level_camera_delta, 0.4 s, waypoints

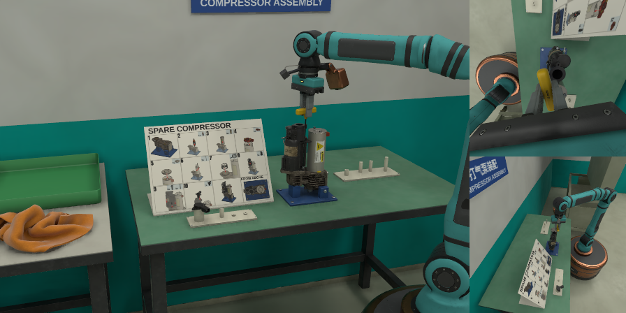R 237 385 1585, 0 100 0, -53 0 85, 17. Camera 1444, 0 32 95, 100 0 0

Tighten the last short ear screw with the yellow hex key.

R500501500500608500483
